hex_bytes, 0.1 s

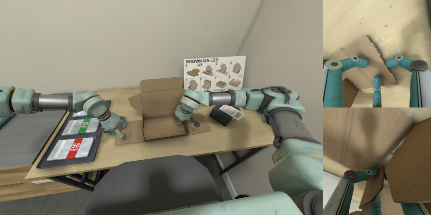R 111 518 407, -6 95 32, -98 0 -17, 2, tips 0 -10 143, 0 4 143, -13 3 146. L -224 526 320, 22 97 3, -96 22 -14, 44, tips 0 30 133, 26 -15 133, -26 -15 133. Base. Camera 532, 0 72 70, 100 0 0

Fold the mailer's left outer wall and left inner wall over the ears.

800800800800800800FFF8008008008008008008008008008067E37EF8B17F3800AFE800800800800800800800800800800803803
